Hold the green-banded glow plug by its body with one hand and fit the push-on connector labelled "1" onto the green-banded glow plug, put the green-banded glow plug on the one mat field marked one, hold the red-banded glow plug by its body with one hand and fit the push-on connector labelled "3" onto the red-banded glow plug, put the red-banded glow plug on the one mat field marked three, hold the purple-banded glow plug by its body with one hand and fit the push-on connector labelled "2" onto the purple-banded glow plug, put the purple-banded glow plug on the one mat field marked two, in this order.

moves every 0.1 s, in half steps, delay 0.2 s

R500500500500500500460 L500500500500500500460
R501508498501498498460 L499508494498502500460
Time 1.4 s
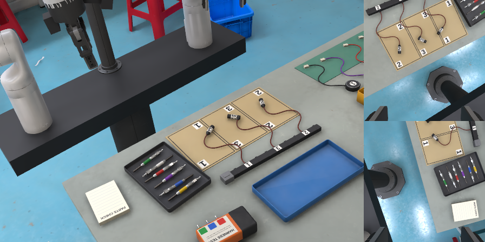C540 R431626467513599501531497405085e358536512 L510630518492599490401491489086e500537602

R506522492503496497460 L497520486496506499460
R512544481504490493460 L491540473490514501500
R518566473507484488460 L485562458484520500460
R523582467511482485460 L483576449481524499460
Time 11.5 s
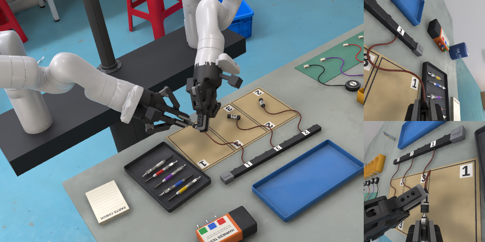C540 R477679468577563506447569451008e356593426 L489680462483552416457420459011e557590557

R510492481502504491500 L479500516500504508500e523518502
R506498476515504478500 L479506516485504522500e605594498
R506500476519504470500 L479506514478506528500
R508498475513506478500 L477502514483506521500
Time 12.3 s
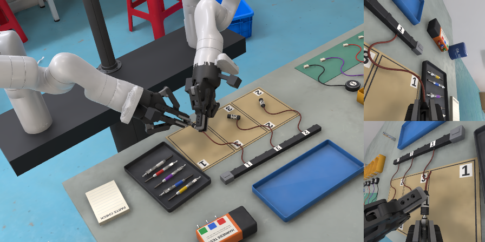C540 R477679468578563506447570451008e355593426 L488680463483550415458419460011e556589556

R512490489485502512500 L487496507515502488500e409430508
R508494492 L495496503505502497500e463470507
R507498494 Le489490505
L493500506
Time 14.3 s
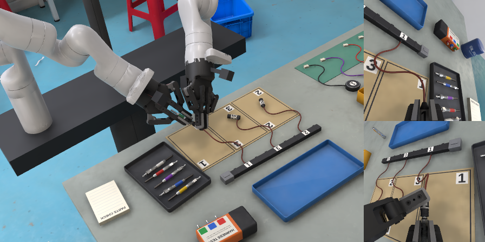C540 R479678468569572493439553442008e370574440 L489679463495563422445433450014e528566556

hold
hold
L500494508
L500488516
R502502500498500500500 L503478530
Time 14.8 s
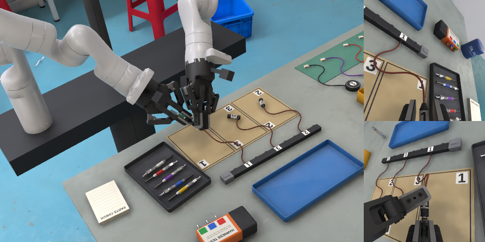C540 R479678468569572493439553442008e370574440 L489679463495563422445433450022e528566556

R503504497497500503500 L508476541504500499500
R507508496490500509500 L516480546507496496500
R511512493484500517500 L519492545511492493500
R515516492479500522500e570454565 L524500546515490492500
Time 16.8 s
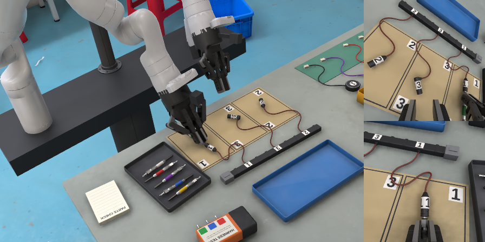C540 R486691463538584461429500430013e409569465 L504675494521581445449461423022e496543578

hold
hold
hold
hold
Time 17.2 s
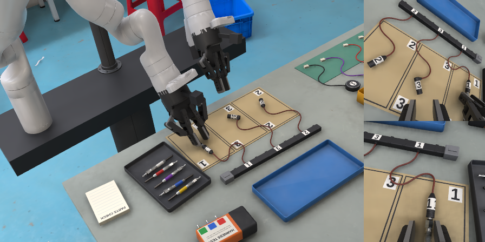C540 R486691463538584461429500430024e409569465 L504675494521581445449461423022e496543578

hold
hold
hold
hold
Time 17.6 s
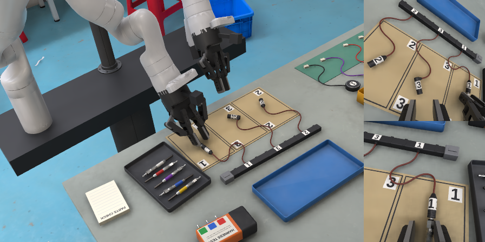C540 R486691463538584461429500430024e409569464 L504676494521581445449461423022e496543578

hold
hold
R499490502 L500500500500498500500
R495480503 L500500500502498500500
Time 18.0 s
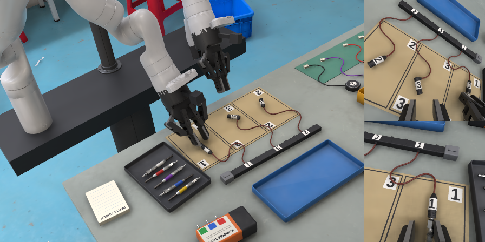C540 R486691463538584461429500430024e409569464 L504676494521581445449461423022e496543578

R490468502500496498500 L498502499503498497500
R487464497499488496490 L497502497503498497500
R483470488500478494500e438476483 L495504497503498497500
R479480481500472492500e428484469 L497504497505496497500e485504489
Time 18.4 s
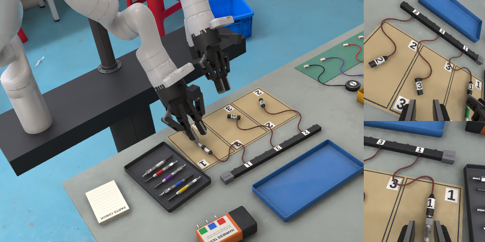C540 R485686464540584462431500428024e405565466 L504676494522582447450463422022e495544578

R475486475499468490500 L493506496507494496500
R478488477499464490500 L495504495509494496500
R475490473499464490500 L493506496509494496500
R473488476501464489500 L493508498509492494500
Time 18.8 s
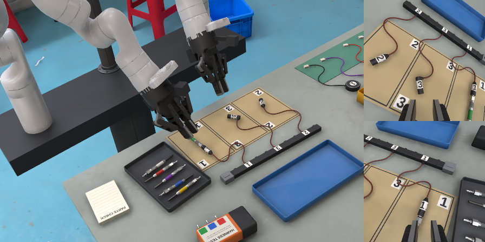C540 R480682459552580471448503415014e391561461 L503677493526583451451468419022e493544575

R473490476501464489500 L491508496511492493500
R475490473499464490500 L492506494511492493500
R477492475500464492500 L493508496511494495500
R480492476500468492500 L495506495509494496500
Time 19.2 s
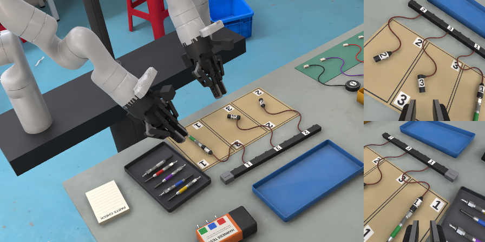C540 R474679454563576487474505404014e373561453 L502678492533585459455476414022e492547570

R480498478499470496500 L497506495507494496500
R480502478499472502500 L493506496507494494500
R482502480497472505500 L495506497509494494500
R478504479496472507500 L493504496509494496500
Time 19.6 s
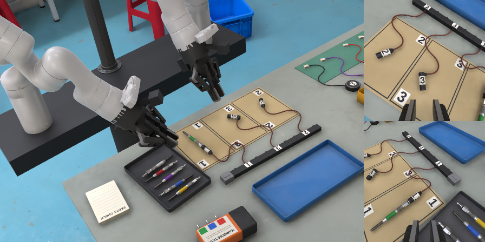C540 R470678449567574502498504400014e362562450 L500679491537587467458484411022e491550565

R475506475496468509500 L495506495509494496500
R476506477495466512500 L493506496509494494500
R473508474495466512500 L493506496509494494500
R475508475495464512500 L495506497507494496500
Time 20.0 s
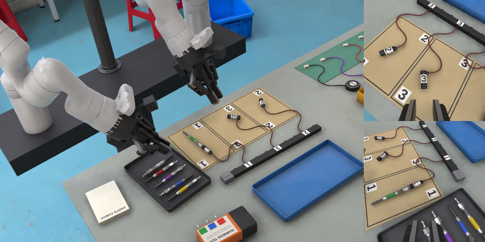C540 R465679444561578514521502402014e365559454 L499681491542587474462491408022e490553560

R473510474495466512500 L497506497507494496500
R476508477495466512500 L497502497505496497500
R477508475494468510500 L495502497503498497500
R485506483496476507500e525514492 L498502499503498497500
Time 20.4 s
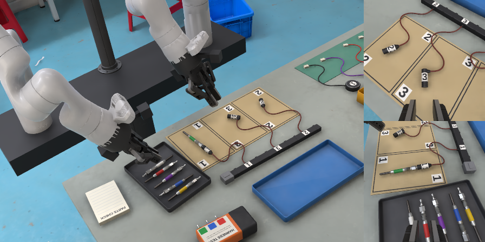C540 R458680439549583525546500411014e370561452 L497682490546587481466498406022e488557554

R489506490498484507500e520508497
R497502495
hold
hold
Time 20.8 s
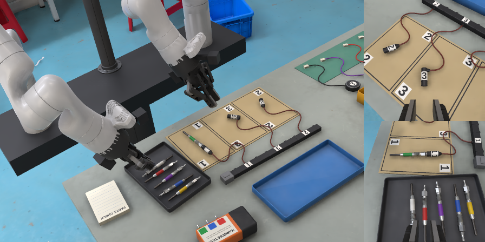C540 R455681435540587530560500420014e374564450 L497682490547586483467500406022e486558552

hold
hold
hold
R508504506 L510506498
R517510512 L521512493
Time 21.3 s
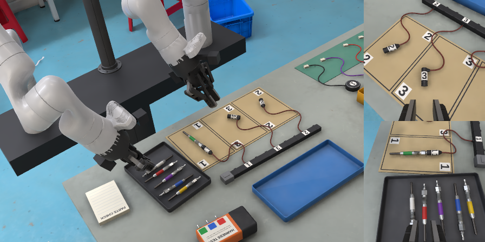C540 R455682435540587530560500420014e374564450 L497682490547586483467500406022e486558552

R530520521 L536522489
R535526524 L541526483
R533528525 L538528486
R523526517498500499500 L524526490
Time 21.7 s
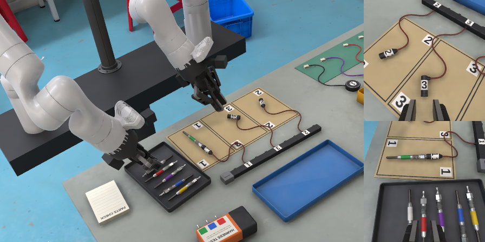C540 R460685438540587530560501420014e377566449 L503685488548586484467500406022e488560551

R513522509 L517522494
R510516506 L514516497e499506494
R507510504 L506510499e495502497
R505508503 L500506500
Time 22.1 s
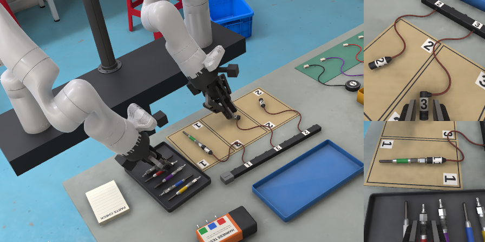C540 R464690442540587530560500420014e381568448 L508691485547586484467500406022e491563547

hold
R500500500
hold
R500500500500500500486 L500500500500500500478
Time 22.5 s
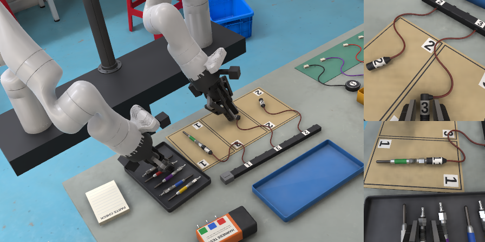C540 R465692442540587530560500420014e383569448 L509692486547586483467500406022e490563546

hold
hold
hold
hold
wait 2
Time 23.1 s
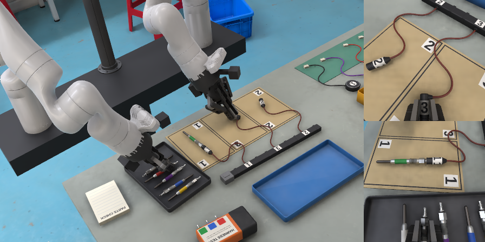C540 R465692442540587530560500420008e383569448 L509692486547586483467500406012e490563546

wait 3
R500490500 L500494500
R500476500 L501484498
R504458501502502501500 L501472498497500503500
R508450506507506502500 L503466497493498504500
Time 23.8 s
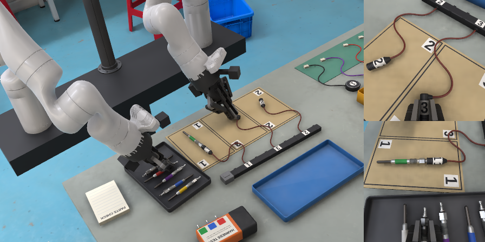C540 R465691442540587530560500420008e382569448 L509692486547586483467500406011e490563547

R518458516515514502500 L506468492487498505500
R529472524521520503500 L509474487481500507500
R535482526526522504500 L515480486477500508500
R536484530526524506500 L513480484475498506500
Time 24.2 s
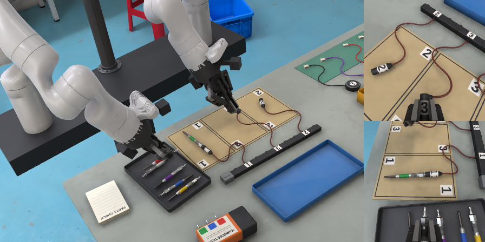C540 R467681444541585532555505417008e382565452 L509685484545587479467494406011e492559552

R536484530528526505500 L513480484475498508500
R534484530526526506500 L513480484475500508500
R531488525524524504500 L513482486477500508500e478482528
R529488524521520503500 L510484489479500505500
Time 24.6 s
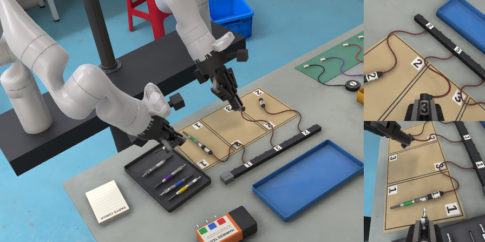C540 R475677450544580541538524411008e386567451 L512681481541584464469475408011e493553559

R525490518519518501500 L508484490481500505500
R522490515515514502500 L508488492484498504500
R518494514513512503500 L506490492488500503500
R516494513513512501500 L504490493488500503500
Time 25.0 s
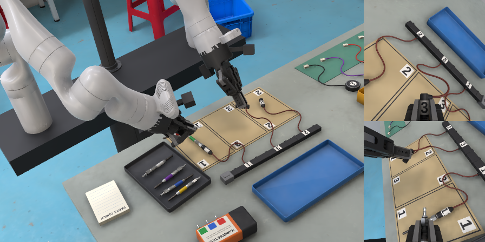C540 R482675456549574546522540411008e388568451 L515677478537579451472459413011e489550564

R516494515513512501500 L507492494489500505500
R516492513513512503500 L507492494489500505500e522496505
R518492514513512503500 L509490494486498503500e532498504
R518492514513514503500 L508490492486498503500e536500503
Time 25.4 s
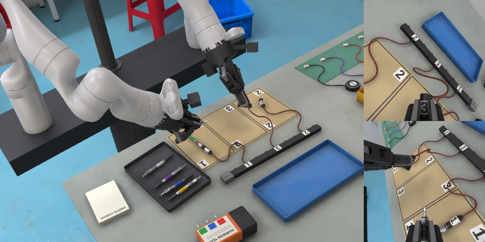C540 R485673459552570548513550414008e389569450 L516675477535575444473451417011e488549565

R518492516513514503500 L506490490486500503500e540500504
R523490517517516502500 L510488489485500506500e552502503
R528488522519518503500 L510486489481500507500e563506503
R531488523522522505500 L511482487479500507500e566508502
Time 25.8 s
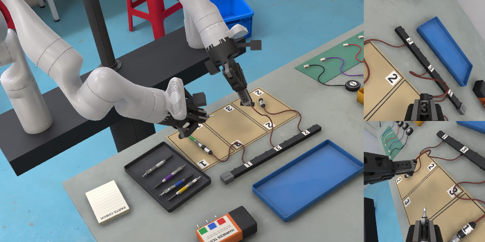C540 R489671462556566550503558419008e390570450 L518673475533570437476442422011e495549566

R534486527524524504500 L511482485477500508500
R536488522521522503500 L509484485477500506500
R537492517517516502500 L499492490483500504500
R534498512511510501500 L492496492488500503500e507510488
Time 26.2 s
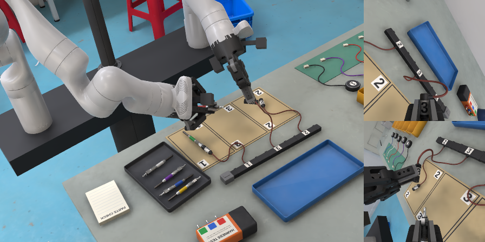C540 R496669467562560551488571431008e392570450 L520669472530562427480430432011e508551567

R526502504 L490500494
R515502500 L493504498
R506502500500502500500
hold
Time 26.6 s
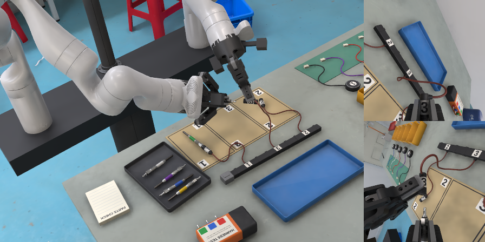C540 R504668470565556551482577438008e395572450 L519668470529556422482423439011e512553565

L500500500
hold
hold
R500498498500498498500 L494502501500500502500
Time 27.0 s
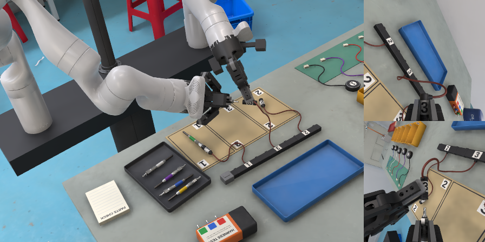C540 R504668470566556550481577439008e395573450 L519668470529556422481423438011e511553564

L488502503
L489500505
L490500502
R502500500 L488502503500502502500
R501498498 L484502502
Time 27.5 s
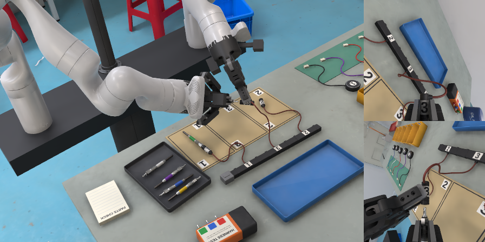C540 R504668470566556551482577438008e395573450 L517668471528556422482423438011e511553564

R503496497500500498500 L484502502
R505496495 L480504501500504500500
R507496496500502498500 L482504502
hold
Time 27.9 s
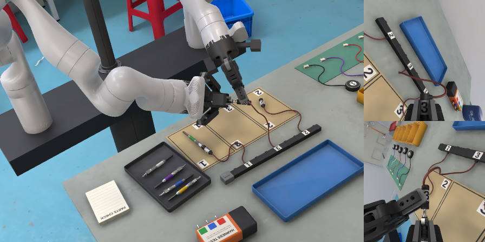C540 R504668469565556551483577438008e395573450 L515668471528556422483423438011e510553564

hold
hold
R507496496497504497500 L482504502
R509496496499504496500 L478506503
